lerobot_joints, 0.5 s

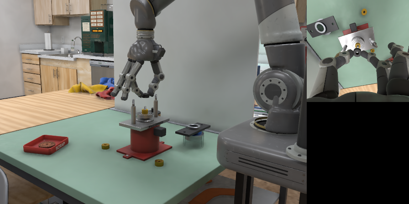R joints 1 7 7 113 -20 71 -86, 504 50 218, 0 0 -100, 29 96 0, 19, tips 0 -24 176, 30 94 176, 0 18 178, -30 102 174. Torso joints 688. Camera -218 831 415, 64 -74 -22, -75 -66 1
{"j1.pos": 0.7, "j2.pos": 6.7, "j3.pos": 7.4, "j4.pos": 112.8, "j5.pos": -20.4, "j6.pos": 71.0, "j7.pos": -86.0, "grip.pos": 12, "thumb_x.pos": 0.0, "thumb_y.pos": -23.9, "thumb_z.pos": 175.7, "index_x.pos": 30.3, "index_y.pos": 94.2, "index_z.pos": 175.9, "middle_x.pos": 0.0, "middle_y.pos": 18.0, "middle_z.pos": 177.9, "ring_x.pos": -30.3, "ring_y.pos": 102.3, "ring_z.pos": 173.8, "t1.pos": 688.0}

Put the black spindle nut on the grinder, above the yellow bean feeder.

{"j1.pos": 0.4, "j2.pos": 8.2, "j3.pos": 7.5, "j4.pos": 115.0, "j5.pos": -19.3, "j6.pos": 66.4, "j7.pos": -83.8, "grip.pos": 2, "thumb_x.pos": 0.0, "thumb_y.pos": -14.3, "thumb_z.pos": 172.7, "index_x.pos": 30.3, "index_y.pos": 94.1, "index_z.pos": 176.0, "middle_x.pos": 0.0, "middle_y.pos": 4.7, "middle_z.pos": 173.3, "ring_x.pos": -30.3, "ring_y.pos": 107.9, "ring_z.pos": 169.9, "t1.pos": 688.0}
